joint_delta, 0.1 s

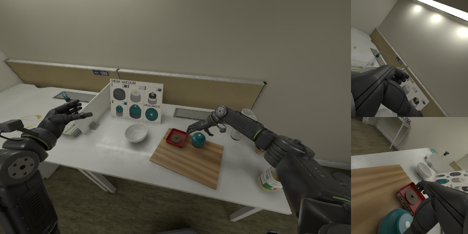R joints 55 37 -65 61 100 -63 -70, 575 -203 124, -1 0 -100, 19 98 0, 81, tips 13 -31 89, 18 110 90, 3 111 91, -11 111 88, -26 105 71. L joints 7 19 22 144 38 -70 86, 476 253 459, 67 -73 -11, -73 -68 4, 81, tips 13 10 103, 18 -89 104, 3 -89 105, -11 -90 102, -24 -88 86. Torso joints 795. Base. Camera 135 -9 719, 71 -8 -69, -11 -99 0

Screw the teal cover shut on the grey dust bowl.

R495511501514464571614500t500500500i500501500m500500500r500500501l500501499 B500500500
